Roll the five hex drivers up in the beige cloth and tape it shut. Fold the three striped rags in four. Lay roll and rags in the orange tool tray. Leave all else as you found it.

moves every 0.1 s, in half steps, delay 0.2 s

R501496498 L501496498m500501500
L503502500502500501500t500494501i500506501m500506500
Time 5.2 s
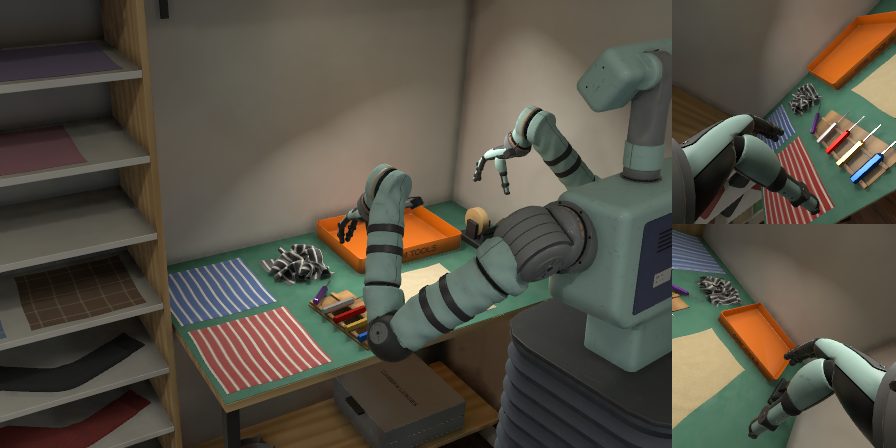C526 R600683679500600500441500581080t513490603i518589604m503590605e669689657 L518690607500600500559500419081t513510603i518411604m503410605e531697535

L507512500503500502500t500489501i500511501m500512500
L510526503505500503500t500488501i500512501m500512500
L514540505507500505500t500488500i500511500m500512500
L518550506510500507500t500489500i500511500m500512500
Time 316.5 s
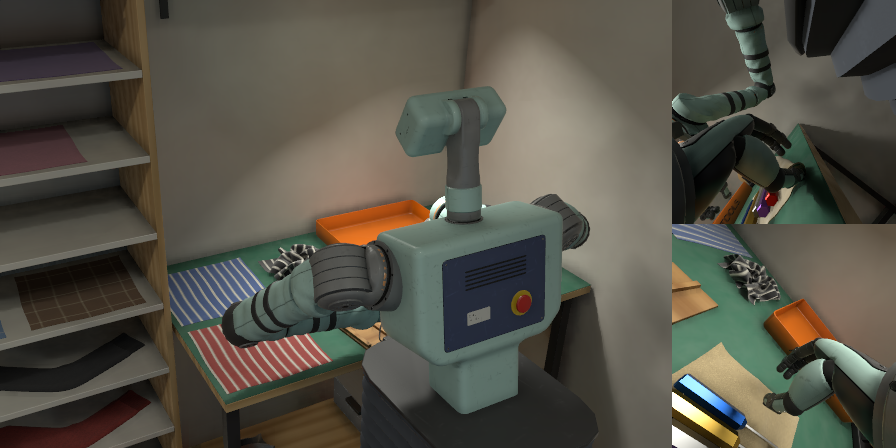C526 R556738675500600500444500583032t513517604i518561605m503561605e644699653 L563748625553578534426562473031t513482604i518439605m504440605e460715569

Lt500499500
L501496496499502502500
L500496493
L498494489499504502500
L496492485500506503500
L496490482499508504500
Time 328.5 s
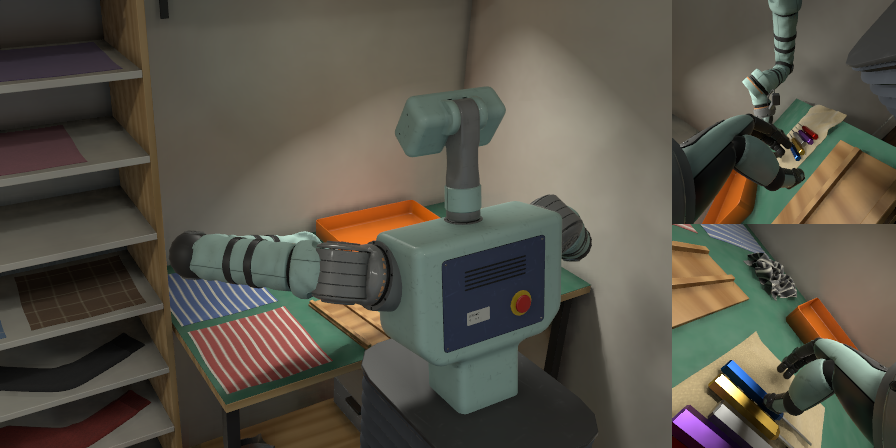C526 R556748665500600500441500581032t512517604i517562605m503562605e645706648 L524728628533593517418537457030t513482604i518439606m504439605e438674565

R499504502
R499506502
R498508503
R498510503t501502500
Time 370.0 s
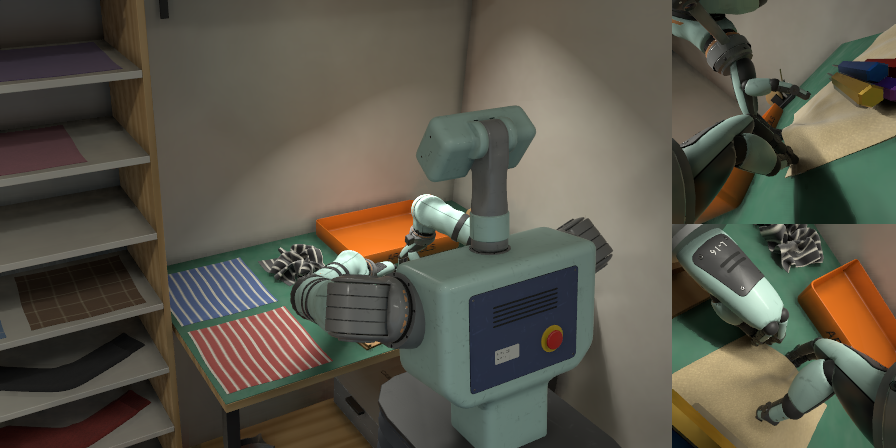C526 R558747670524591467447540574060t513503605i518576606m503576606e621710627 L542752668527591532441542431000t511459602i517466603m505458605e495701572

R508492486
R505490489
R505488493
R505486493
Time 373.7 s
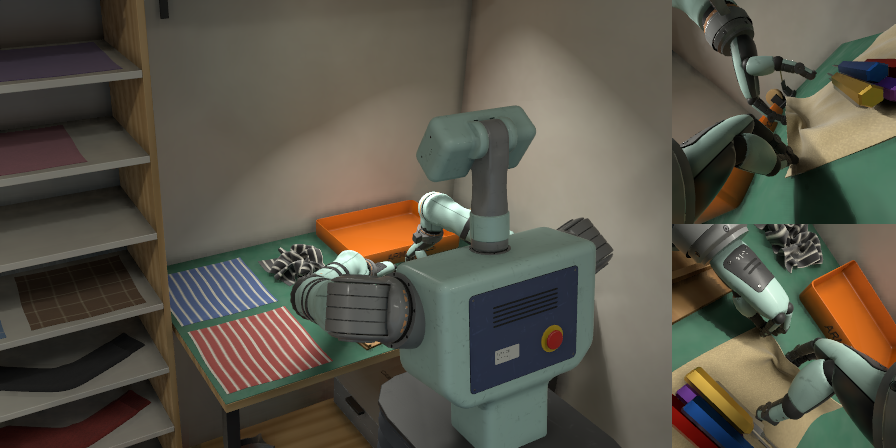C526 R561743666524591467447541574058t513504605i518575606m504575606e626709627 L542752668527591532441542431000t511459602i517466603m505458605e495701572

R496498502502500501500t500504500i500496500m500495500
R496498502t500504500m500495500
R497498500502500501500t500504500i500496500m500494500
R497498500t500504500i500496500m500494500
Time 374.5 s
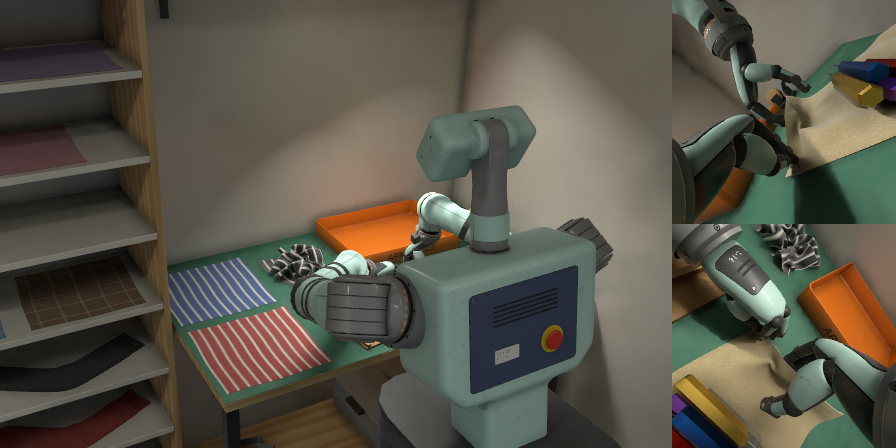C526 R559744668522592469446539575037t513513605i518566606m504561606e625710627 L542752668527591532441542431000t511459602i517466602m505458605e495701572

R496498502502500501500t500505500i500494500m500494500
R496498502t500505500i500494500m500494500
R497498500502500501500t500505500i500493500m500494500
R497498500t500505500i500493500m500494500
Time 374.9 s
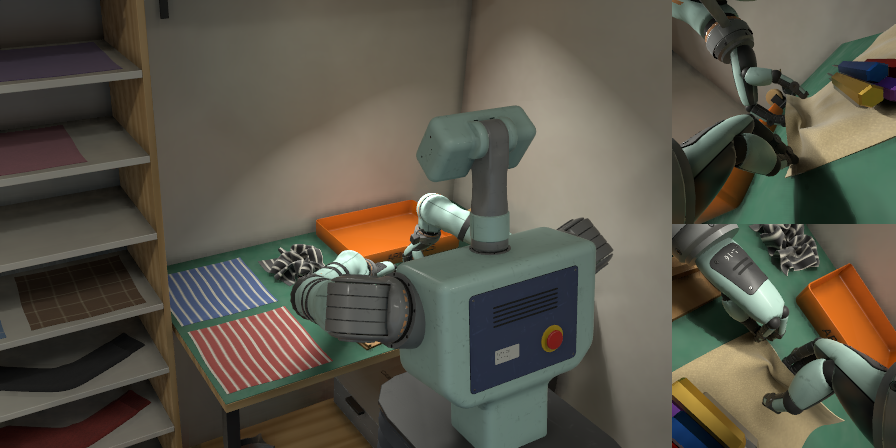C526 R559745669522593469446538575025t513518605i518559606m504553606e624710627 L542752668527591532441542431000t511459602i517466602m505458605e495701572

R496498502502500501500t500505499i500493499m500493499
R496498502t500505499i500493499m500493499
R497498500502500501500t499505500i500494500m500494500
R497498500m500495500
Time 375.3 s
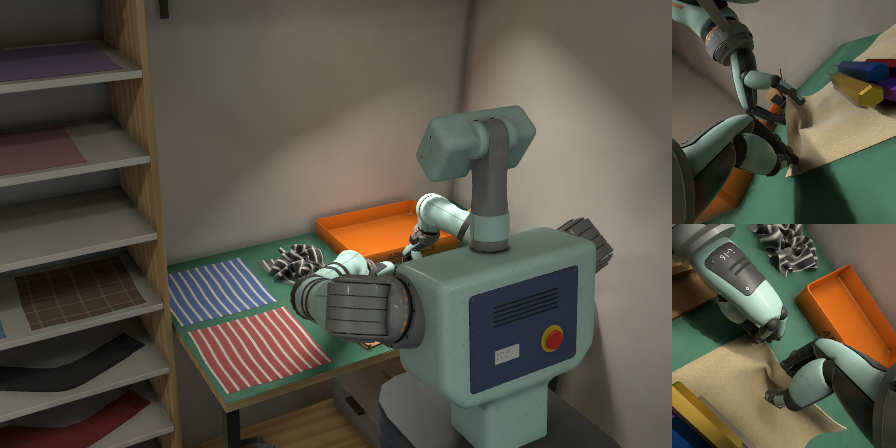C526 R558745670521593470445537575011t513524604i518550605m504545605e624710627 L542752668527591532441542431000t511459602i517466602m505458605e495701572

R496498502502500501500t500504500i500495500m500494500
R496498502t500505500i500494499
R497498500502500501500t500505500i500494499
R497500500503500502500t500505500i500495499
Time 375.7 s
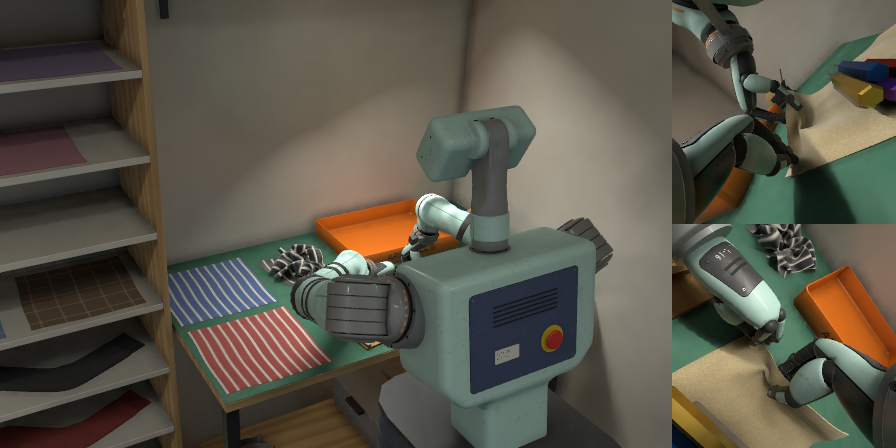C526 R557746671520593471445536576002t513528604i518545606m504540606e623710627 L542752668527591532441542431000t511459602i517466602m505458605e495701572

R497500500t500506500i500496499
Rt500507500i500496499
R498496499t500506499i499499500
Rt501514495i498491497m500495497
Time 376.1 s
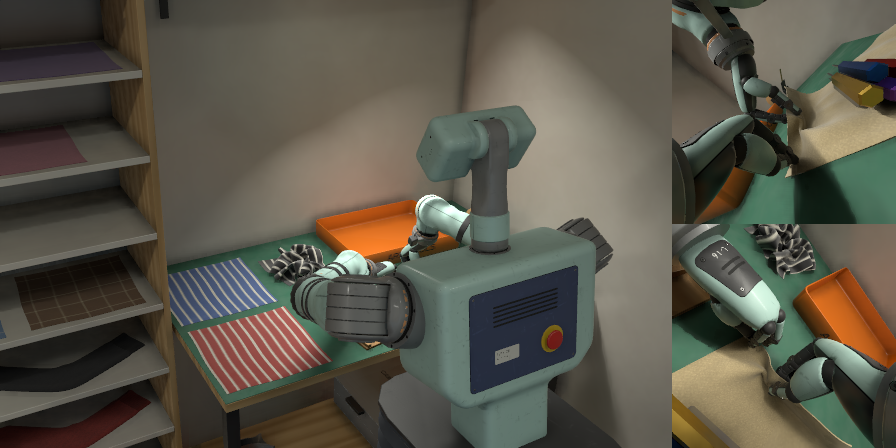C526 R557746671519594472445534576000t513531606i519543606m503539606e623710627 L542752668527591532441542431000t511459602i517466602m505458605e495701572

Rt502525489i497484493m501492495
Rt504531484i497480489m501489493
Rt504530485i497481490m502491494
hold
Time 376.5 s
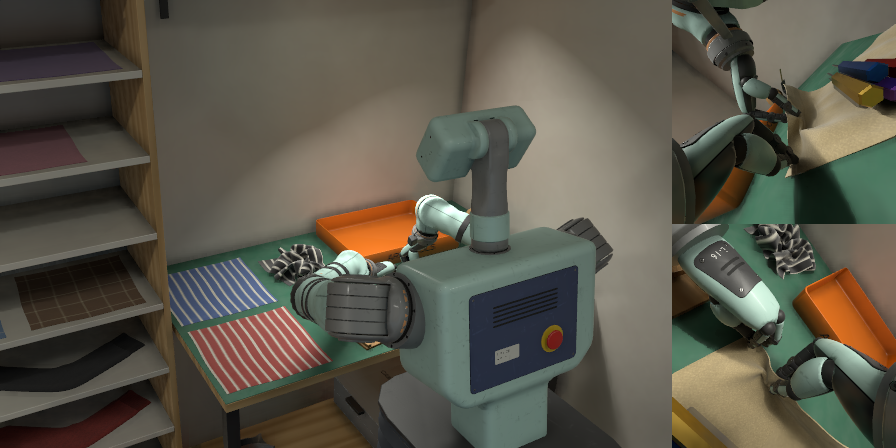C526 R557746671519594472445534576000t513533605i518542605m502538605e623710627 L542752668527591532441542431000t511459602i517466602m505458605e495701572

hold
hold
hold
hold
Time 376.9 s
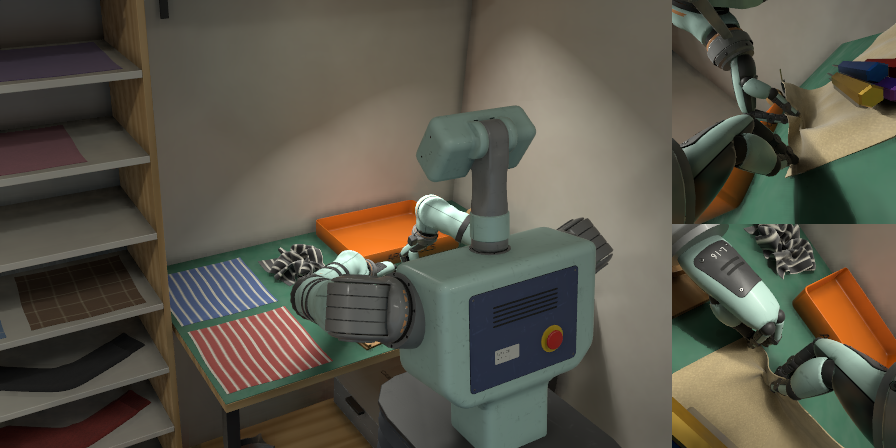C526 R557746672519594472445534576000t513535605i519543606m503538605e623710627 L542752668527591532441542431000t511459602i517466602m505458605e495701572

hold
hold
hold
hold
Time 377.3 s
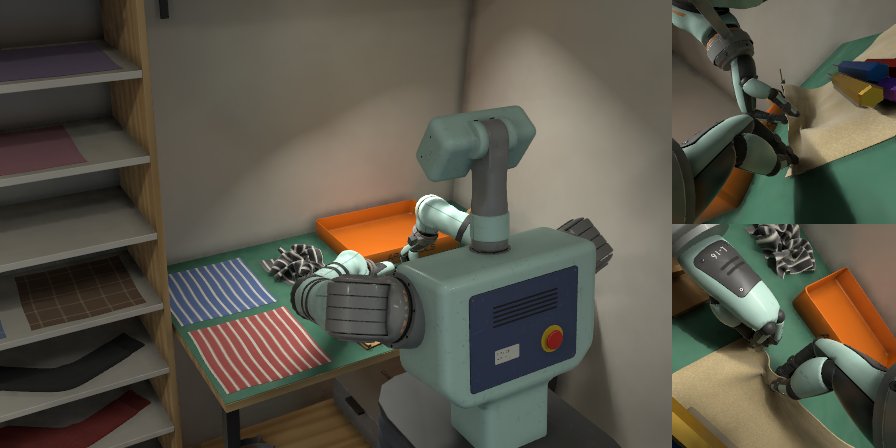C526 R557746672519594472445534576000t513536605i519543606m503538605e623710627 L542752668527591532441542431000t511459602i517466602m505458605e495701572

hold
hold
hold
hold
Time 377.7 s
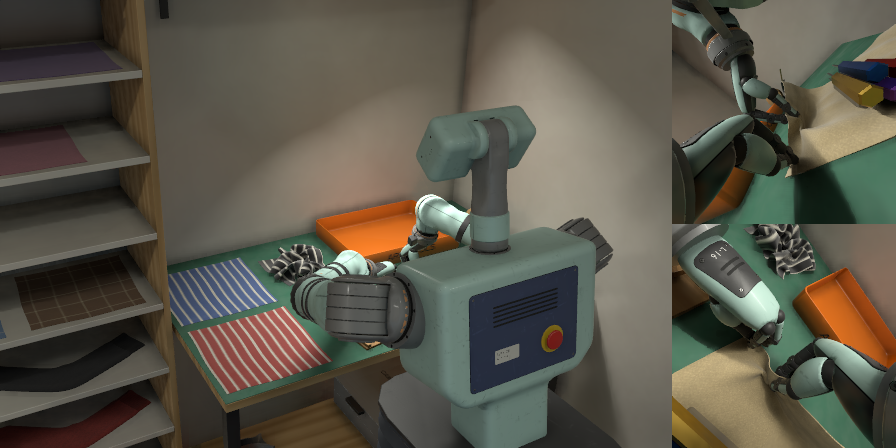C526 R557746672519594472445534576000t513536604i519544606m503538605e623710627 L542752668527591532441542431000t511459602i517466602m505458605e495701572

hold
hold
hold
hold
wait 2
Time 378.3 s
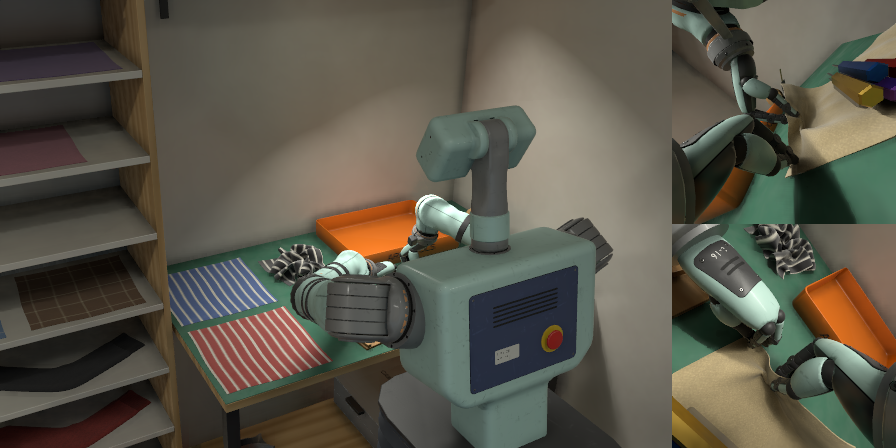C526 R557746672519594472445534576000t513536604i519544606m503538605e623710627 L542752668527591532441542431000t511459602i517466602m505458605e495701572

hold
hold
hold
hold
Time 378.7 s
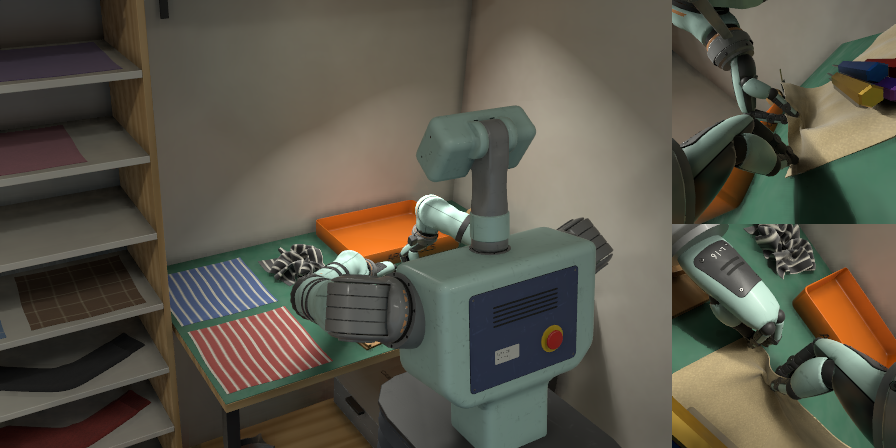C526 R557746672519594472445534576000t513536604i519544606m503538605e623710627 L542752668527591532441542431000t511459602i517466602m505458605e495701572

hold
hold
hold
hold
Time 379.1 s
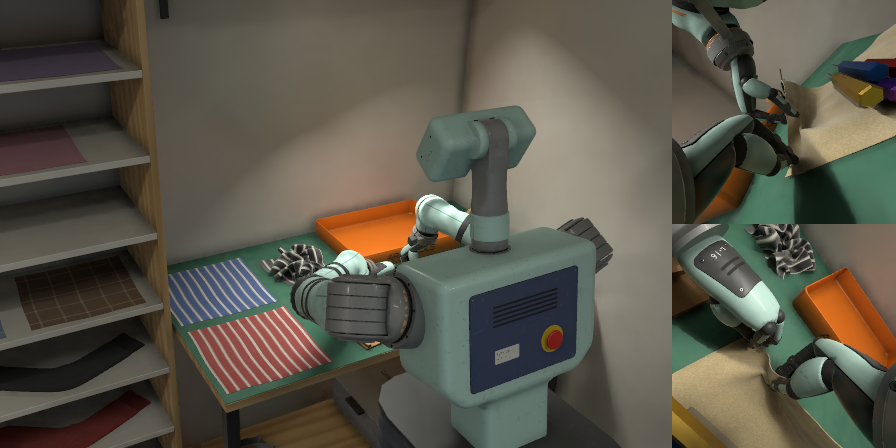C526 R557746672519594472445534576000t513536604i519544606m503538605e623710627 L542752668527591532441542431000t511459602i517466602m505458605e495701572

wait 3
L499494494
L497490493
L494484491
R500494497 L489480487
R502490494503500502500 L486476482500502500500
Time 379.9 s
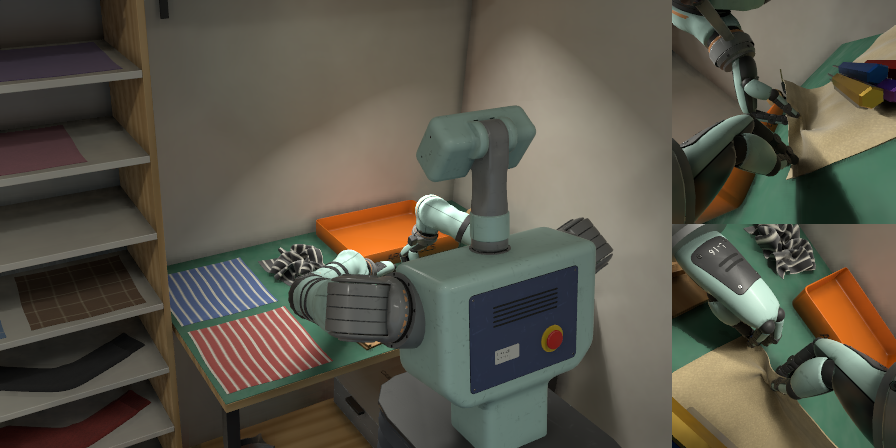C526 R557746672519594472445534576000t513536604i519544606m503538605e623710627 L541751668527591532442542431000t511459602i517466602m505458605e492700572

R505484493507500505500 L481474475501504498500
R506478492511500505500 L477474464500506497500
R508472489513500506500e517510490 L475476455498508499500
R509470487513500509500 L476476451500510500500t503491496i500503499m498506497
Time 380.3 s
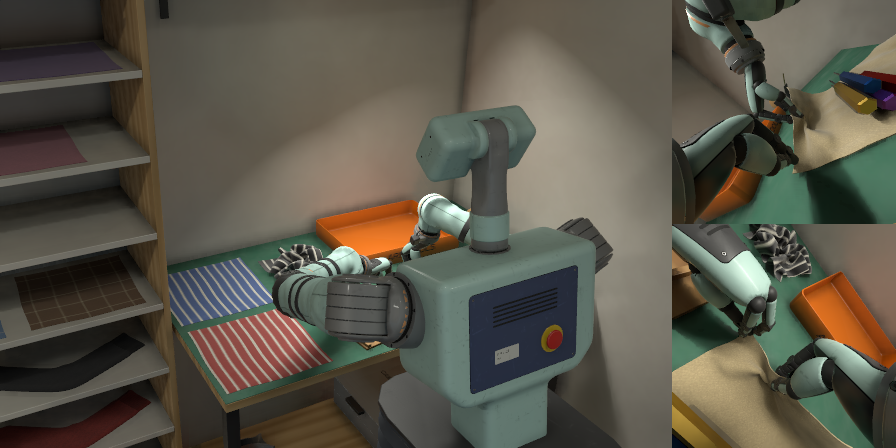C526 R558744671517596477444529578000t513536604i519544606m503538605e626711626 L537746663528590532440543432000t511459602i517466602m505458605e482697569

R512472484515500510500 L480476449500510500500t501497499i501499501m498503499
R514472480516500512500 L489474450500512500500t500504501i501495502m499500500
R517474480518500513500 L496474450500514500500t500505501
R516476477518500513500 L500474451498514499500i500497501e469488481
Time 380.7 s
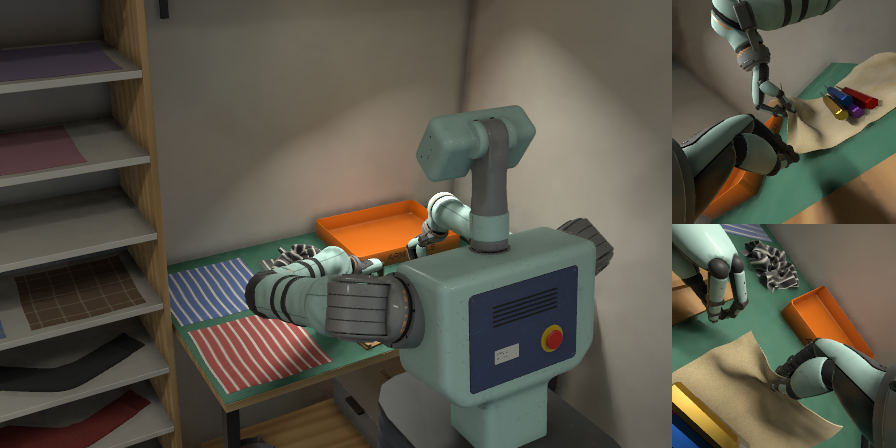C526 R560738668509599488442515580000t513536604i519544606m503538605e633713623 L533742653530590530435543437000t511459602i519463604m503458606e471694563

R517478476518500513500 L502476452498514499500t500503501m500501500
R520484472520502514500 L510480455500514500500t499503501i501498501
R521488471521502515500 L518484457500512500500
R522490469523502516500 L523488460498512499500t499503500i501498501
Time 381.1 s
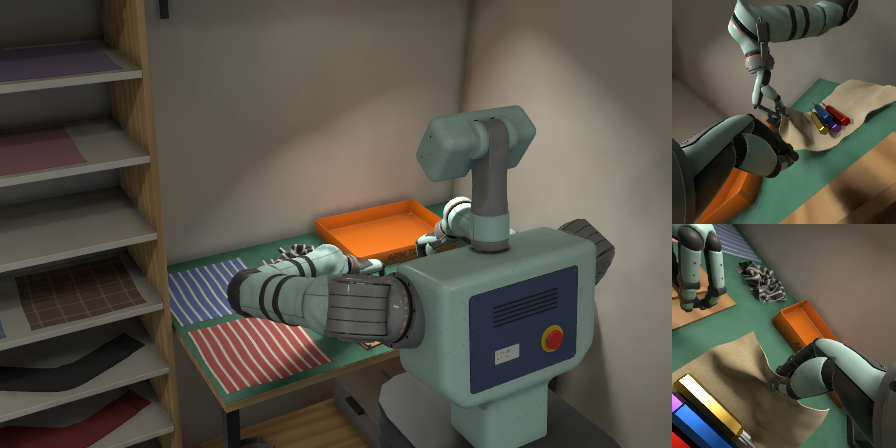C526 R563734664498600503442497581000t513536604i519544606m503538605e642717617 L534737643533590527429543444000t511460602i519462604m503458606e464691559

R523492467523502516500 L523492465498510499500i501498501
R523496467523502516500 L517494473500508500500
R523502467523502516500 L513494482
R522506469523502516500 L507496490i502498501
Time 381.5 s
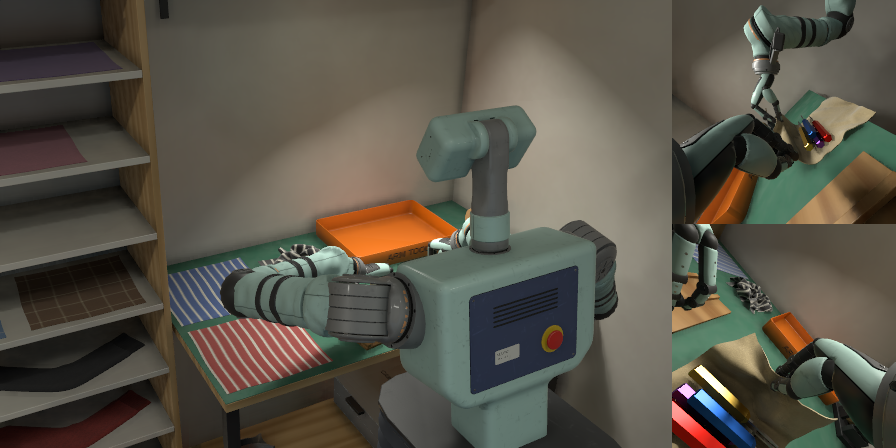C526 R568733658486597520445475580000t513536604i519544606m503538605e653722606 L538736636535591524425543449000t511461601i520462604m503458606e462690557

R521510471521502515500 L503496495500502500500
R520514472521502515500 Lt498503500
R518516474521500512500 Li501497501
R516516477519500511500 Lm500499500
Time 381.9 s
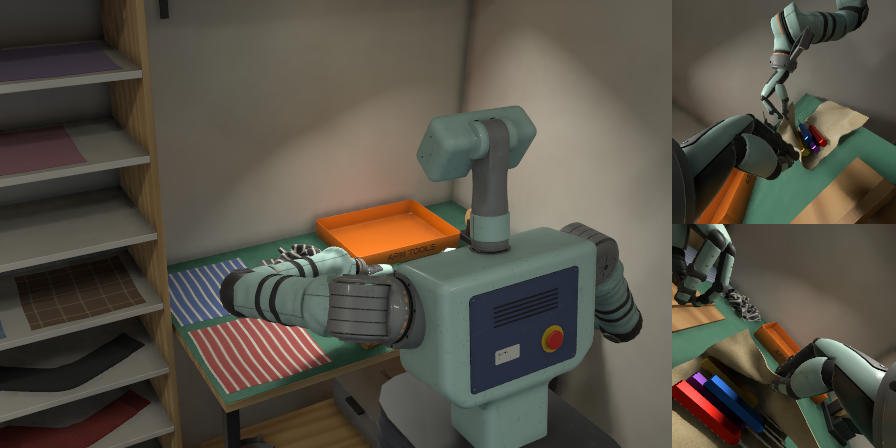C526 R573735652475590537450456575000t513536604i519544606m503538605e661726590 L539736635535591524425542450000t511461601i521461604m503459606e462690557

R514518480516500512500
R512518484516500512500 Li500499500
R509516484515500510500
R509516487513500509500
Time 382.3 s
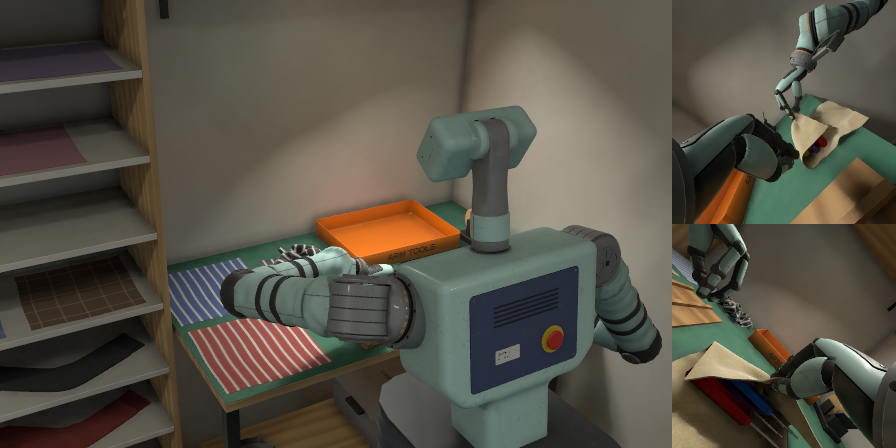C526 R576739648468582548455442568000t513536604i519544606m503538605e665728576 L539736635535591524425542450000t511462601i521460605m503458605e462690557

R508514489511500508500
R504510491508500506500 Lt499501501
R502506494505500503500 Li501498501
R501502496503500502500 Lm500501500
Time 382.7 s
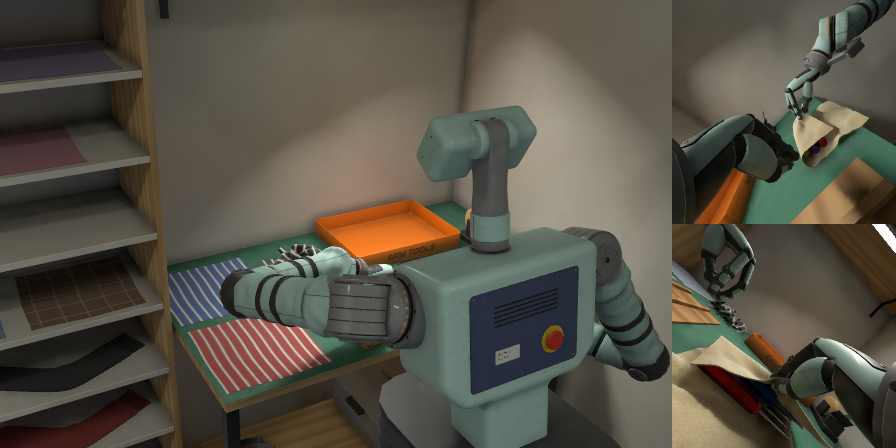C526 R577742646463575554458434563000t513536604i519544606m503538605e664730566 L539736635535591524425542450000t510463601i520462604m503457606e462690557

hold
hold
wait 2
Li499500500
R501496498
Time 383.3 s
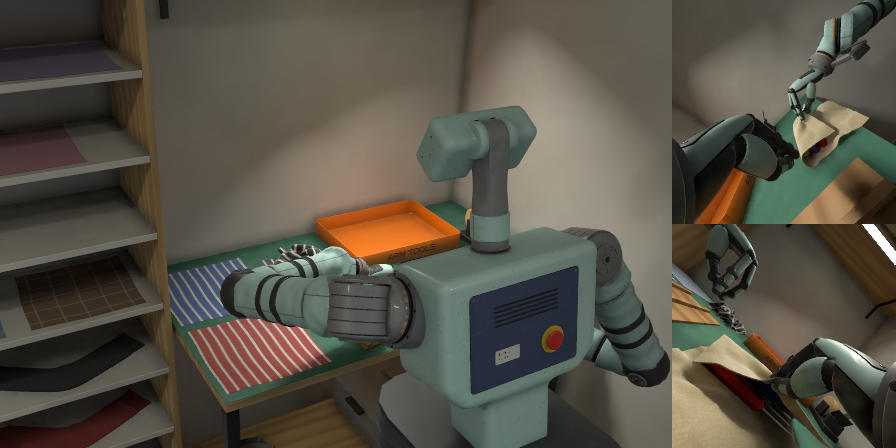C526 R577742646463574555459433562000t513536604i519544606m503538605e663731565 L539736635535591524425542450000t510462601i521460605m503458606e462690557

L501498498
Li500501499
hold
Lm500501499
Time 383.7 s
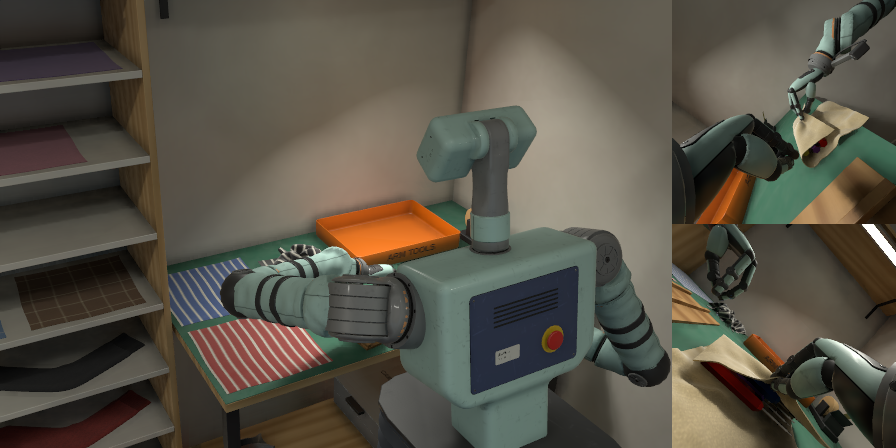C526 R577742646463574555459433562000t513536604i519544606m503538605e663731565 L539736635535591524425542450000t510462601i520460605m503458606e463690558

Li499501500
Li499501500
hold
hold
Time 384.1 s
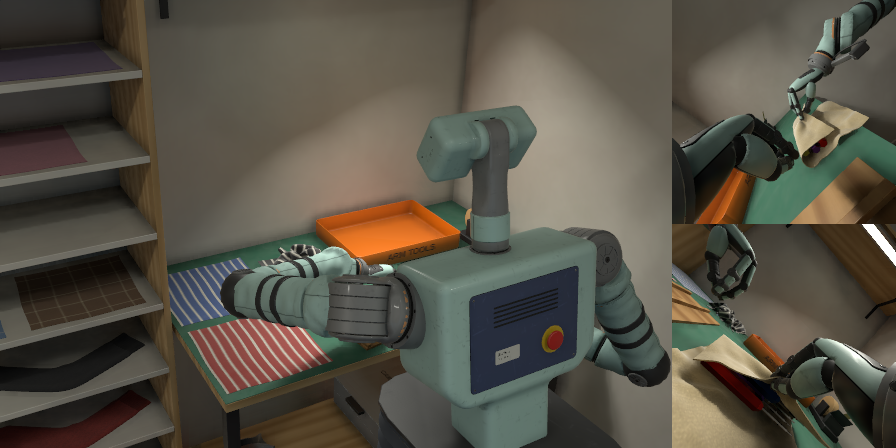C526 R577742646463574555459433562000t513537604i519544606m503538605e663731565 L539736635535591524425542450000t510462601i520460605m503458606e463690558

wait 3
Ri496478489
hold
hold
Rt502525487 Li499502499
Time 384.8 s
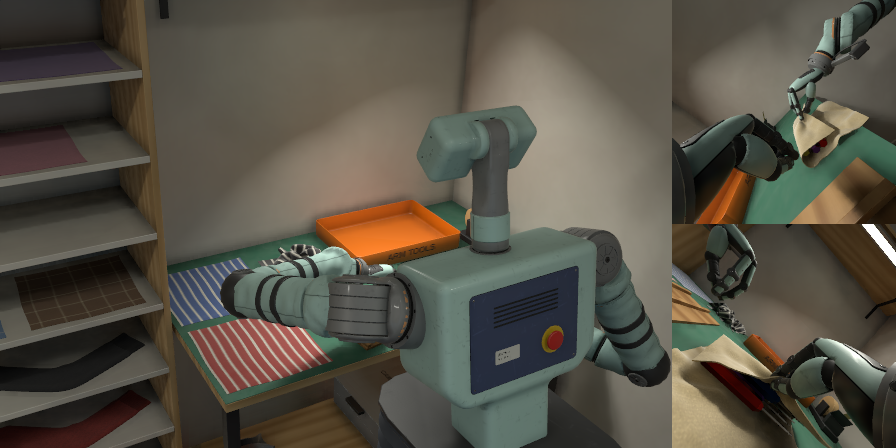C526 R577742646463574555459433562000t514537604i519545606m503538605e663731565 L539736635535591524425542450000t510462601i520460605m502458606e463690558

hold
hold
hold
hold
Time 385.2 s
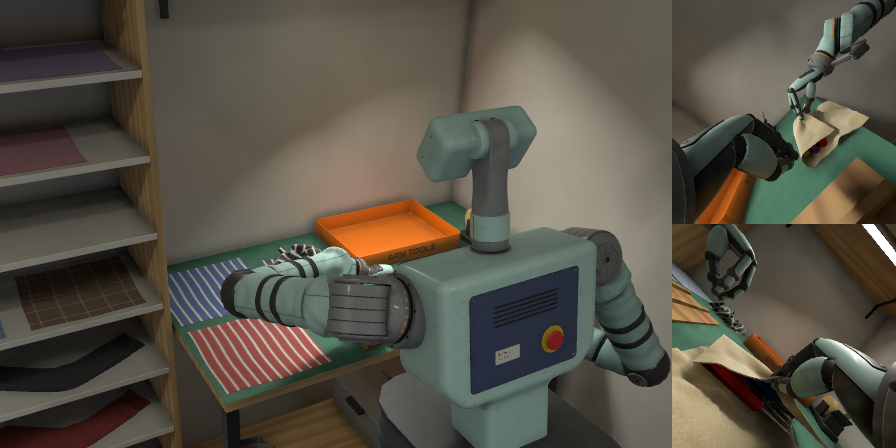C526 R577742646463574555459433562000t514537604i519545606m503538605e663731565 L539736635535591524425542450000t510463602i519461604m502458606e463690558

hold
L507496500i500501500
R498498499 L517496504t499504501i500498501m500498500
R497498498 L526496511t499508501i500493501m500494500
L536498515t499509502i500494501m500492501
R497498498 L543498516t500507501i499493500m501494500e531490532
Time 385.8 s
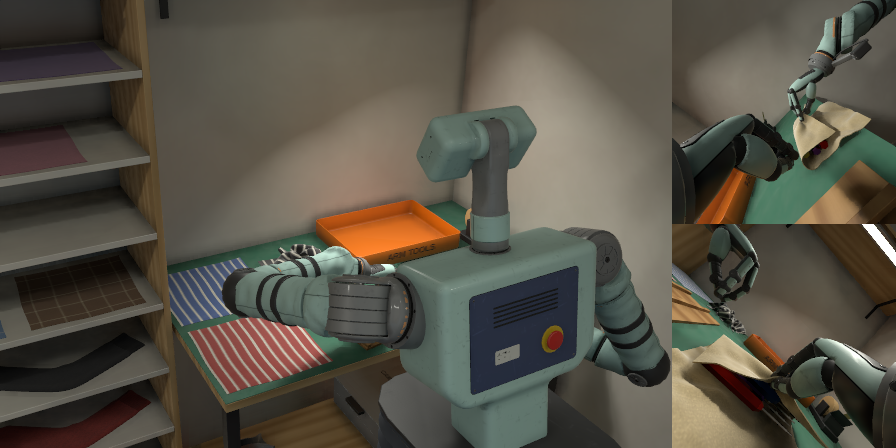C526 R577742646462574555459433562000t514537604i519545606m503538605e663731565 L542736636535591524425543450000t510464602i519459605m502457606e465690560

R497498498501500498500 L546496518t501503501i500493500m501497500
R497498498 L548496519t502501501
R497498498 L545496520i500497500
R498500496 L543496518
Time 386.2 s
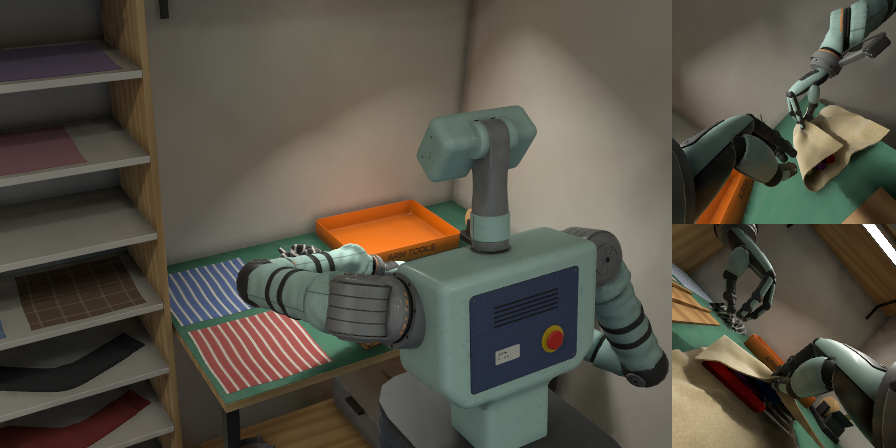C526 R576743646463574556458433562000t514537604i519545606m503538605e662731565 L551736640535591523425542450008t510472603i519453605m503450606e473688567

R498500496 L542496517t501500500
R497498498 L537500514i499500500
R497496498 L529506511
L521510508
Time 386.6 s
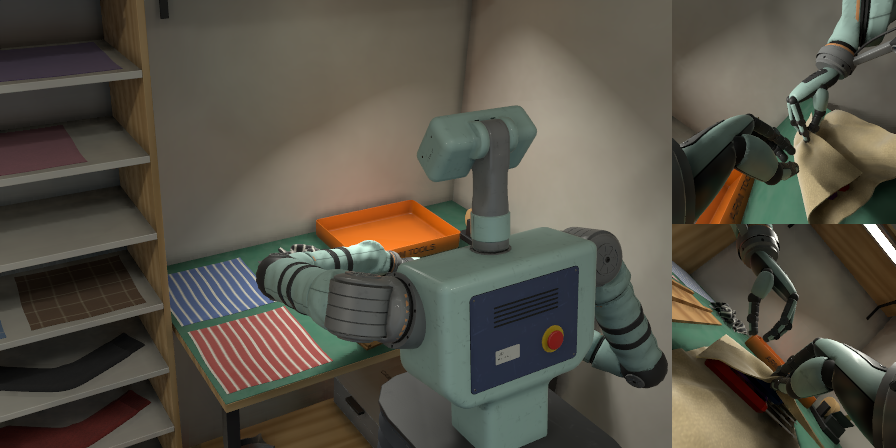C526 R576743646463574556458433562000t514537604i519545606m503538605e662732565 L561736645535591523425542450009t511472604i519451606m503450606e481688572

L517510504t501499501i500499500
L512510504
L506508502
L503506500
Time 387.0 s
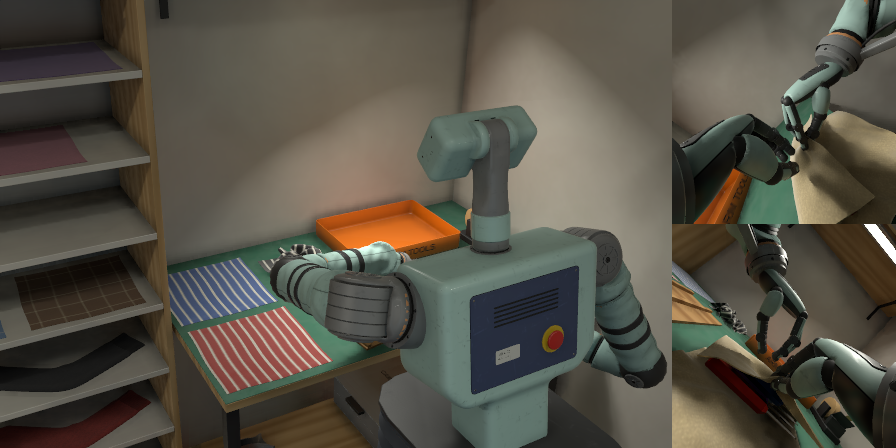C526 R576743646463574556458433562000t514537604i519545606m503538605e662732565 L566739647535591523425542450009t512471604i518451606m503450606e486692573

L501504498
L500504497
L500502497
L500500497
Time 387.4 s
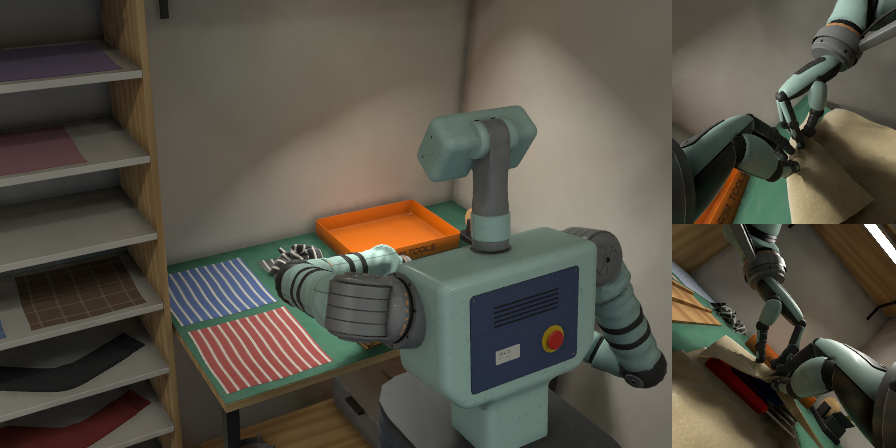C526 R576743646463574556458433562000t514537604i519545606m503538605e662732565 L566741648535591523425542450008t512471605i518450606m503450606e487693573

L500500497
hold
hold
hold
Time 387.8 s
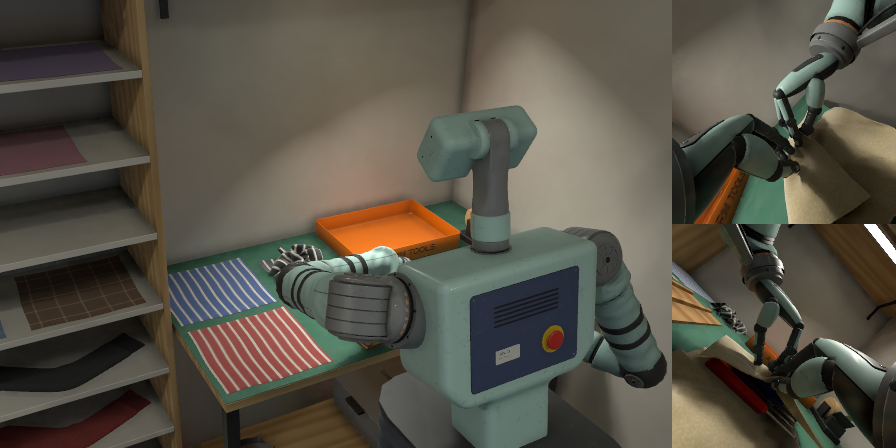C526 R576743646463574556458433562000t514537604i519545606m503538605e662732565 L566742648535591524425542450008t512471605i518450606m503450606e487694573

hold
hold
hold
L500498497
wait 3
L501498496
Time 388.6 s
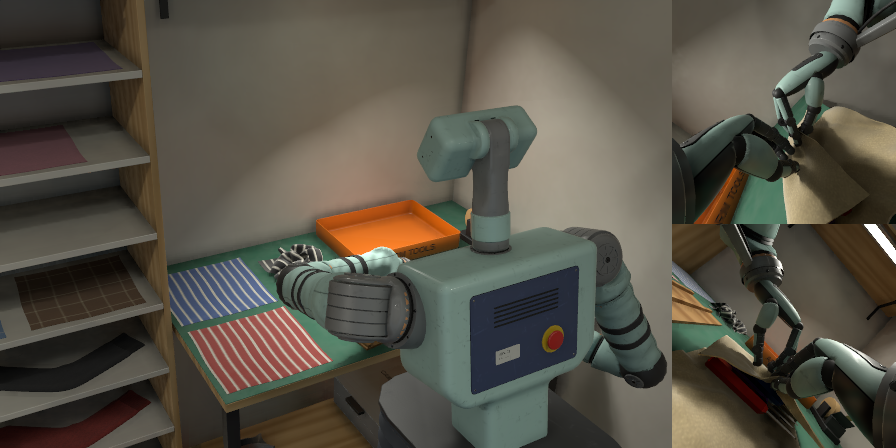C526 R576743646463574556458433562000t514537604i519545606m503538605e662732565 L566742648535591524425542450008t512471605i518450606m503450606e488694573

L501500496
Lt501501500
L500498497t501502500
hold
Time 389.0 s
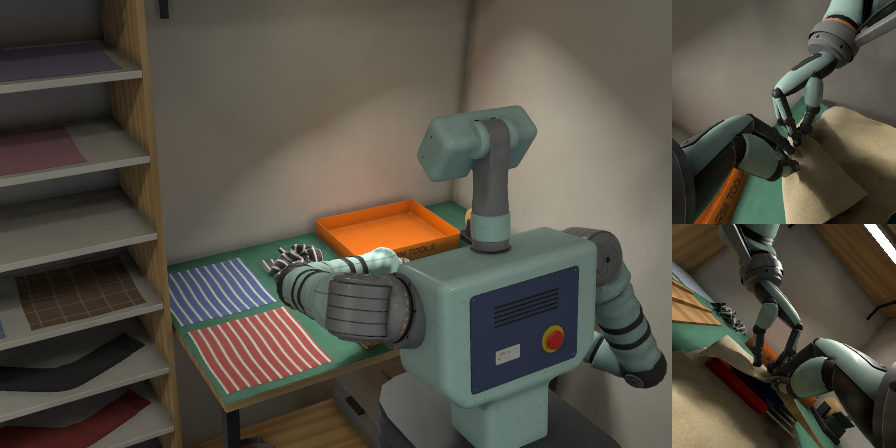C526 R576743646463574556458433562000t514537604i519545606m503538605e662732565 L566742648535591524425542450007t512470605i518450606m503450606e488694573

Lt501503500
hold
Lt500503500
hold
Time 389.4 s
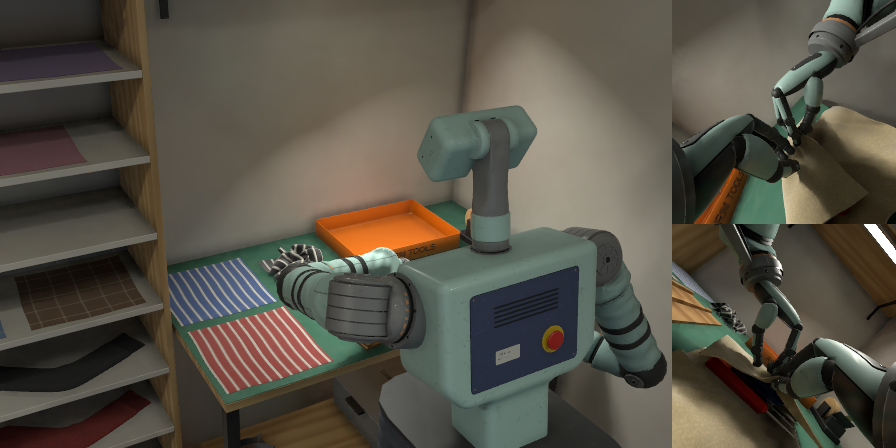C526 R576743646463574556458433562000t514537604i519545606m503538605e662732565 L566742648535591524425542450008t513470604i518450606m503450606e488695573

L500498497
L500500497
hold
Lt499505501i500501499m500501499
Lt500499500i500504499m500503499
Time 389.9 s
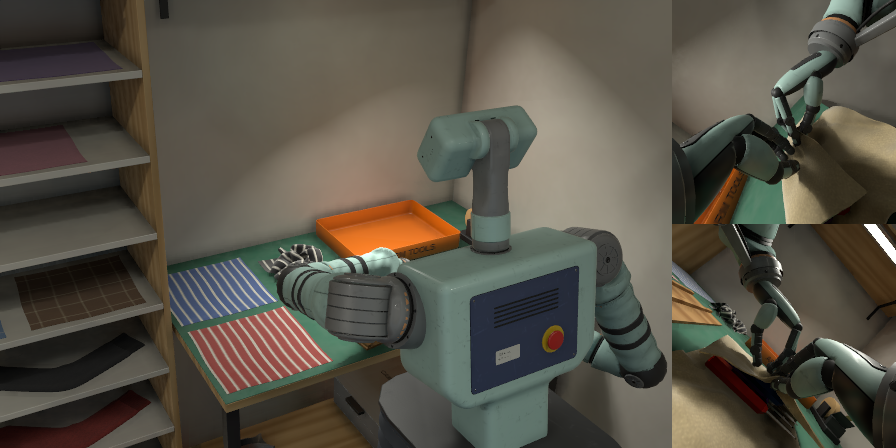C526 R576743646463574556458433562000t514537604i519545606m503538605e662732565 L566743648535591524425542450008t513470603i518450606m503450606e488695573

Lt500495499i500506499m500504499
Lt501491497i499507497m500504498
Lt500493498i499505498m500503499
Lt500498500i500501500m500501500
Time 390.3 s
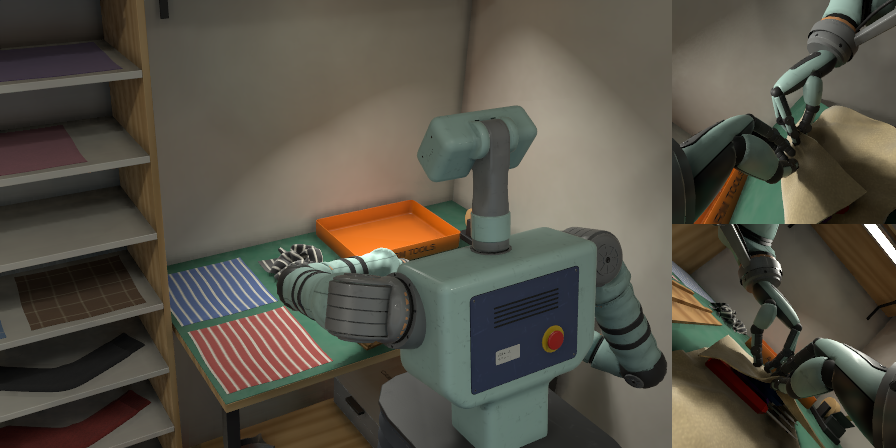C526 R576743646463574556458433562000t514537604i519545606m503538605e662732565 L566743648535591523425542449000t513466602i518456604m503454604e488695573

hold
Lt500506502i501495501m500496501
Li500495501m500496501
R500498497
Lt500504501
